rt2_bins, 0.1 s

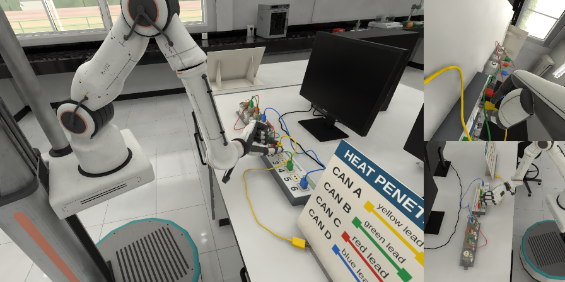R 636 -222 91, 87 -37 -31, 41 91 5, 8, tips 21 46 177, 22 87 179, 9 64 90, -14 61 80, -31 59 72. Camera 75 -687 590, 42 71 -56, 85 -53 -4

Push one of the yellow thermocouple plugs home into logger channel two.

0 129 128 127 128 128 128 255 128 128 128 128 128 128 128 128 128 128 128 128 128 128 128
